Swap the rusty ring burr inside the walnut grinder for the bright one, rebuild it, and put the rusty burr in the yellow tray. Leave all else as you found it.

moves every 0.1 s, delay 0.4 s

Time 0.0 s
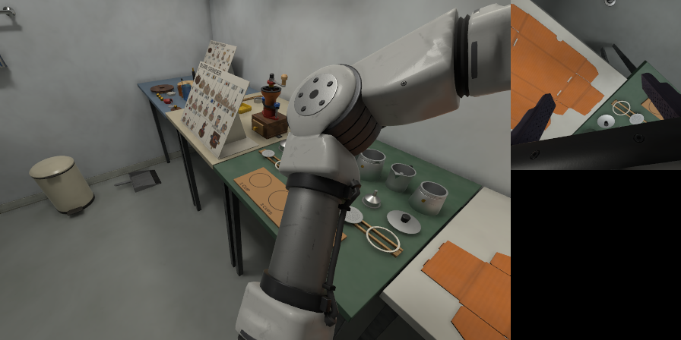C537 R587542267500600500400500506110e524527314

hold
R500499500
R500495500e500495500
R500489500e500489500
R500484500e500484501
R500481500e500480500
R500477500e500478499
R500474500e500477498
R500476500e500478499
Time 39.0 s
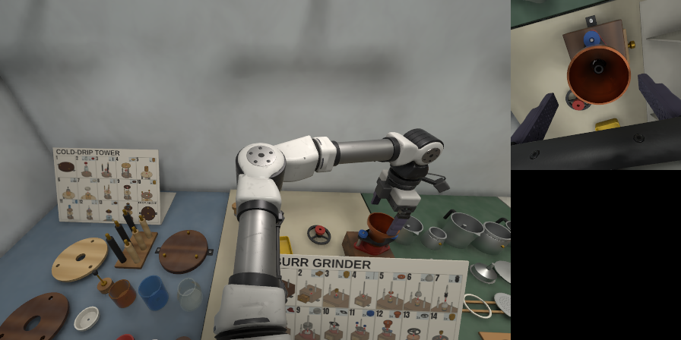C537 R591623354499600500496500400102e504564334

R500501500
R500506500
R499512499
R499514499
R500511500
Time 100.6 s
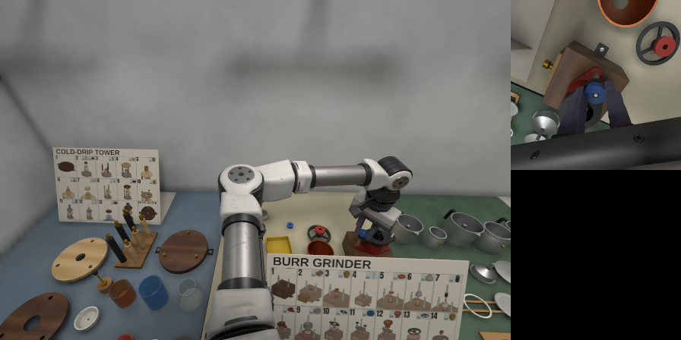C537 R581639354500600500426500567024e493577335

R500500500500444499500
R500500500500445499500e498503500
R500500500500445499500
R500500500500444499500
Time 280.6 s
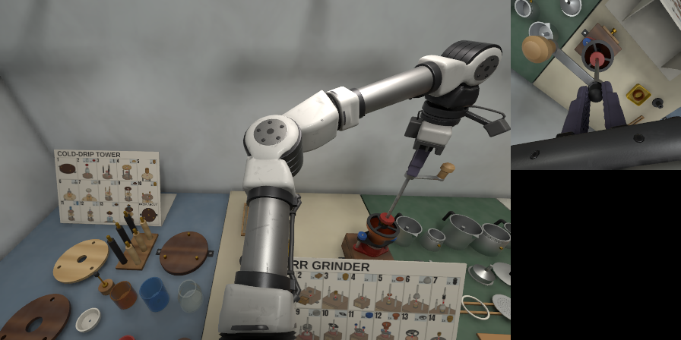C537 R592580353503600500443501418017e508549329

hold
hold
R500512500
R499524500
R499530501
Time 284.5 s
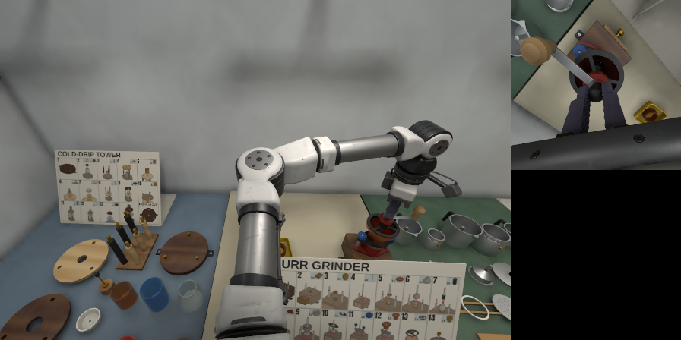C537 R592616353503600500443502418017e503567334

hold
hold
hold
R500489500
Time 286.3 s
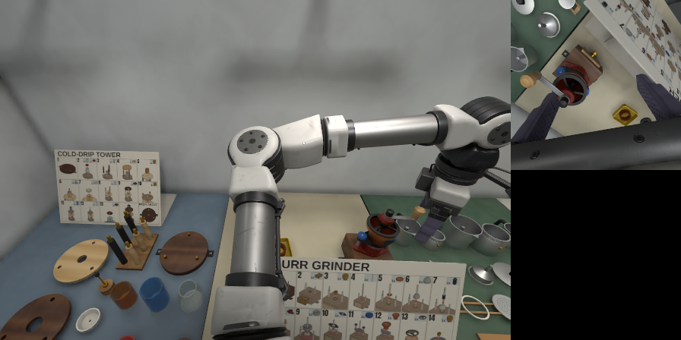C537 R591595325503600500443502418110e502553331

R500500500
hold
hold
hold
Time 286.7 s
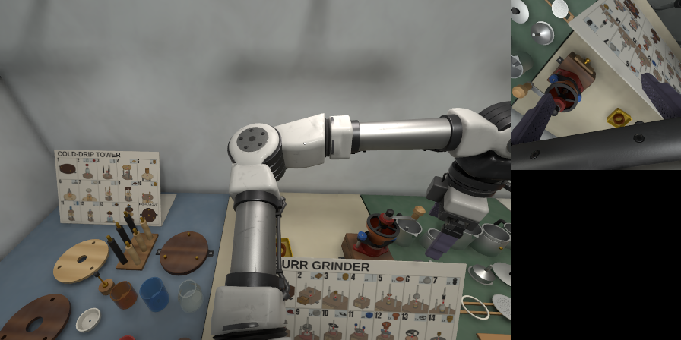C537 R591594321503600500443501418110e502553331

hold
hold
hold
hold
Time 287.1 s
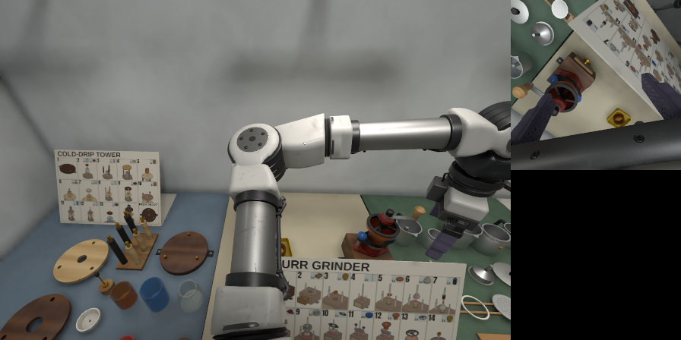C537 R591594321503600500443501418110e502553331

hold
hold
hold
hold
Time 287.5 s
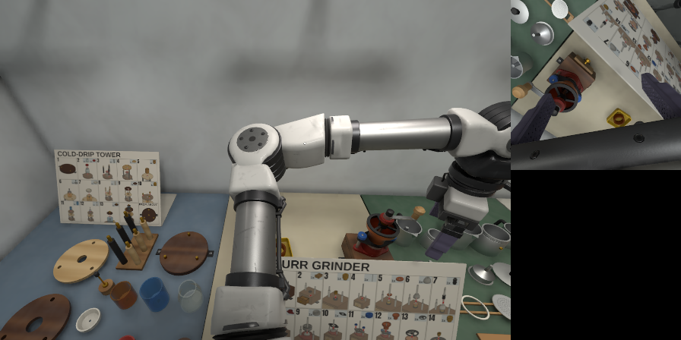C537 R591594321503600500443501418110e502553331

done
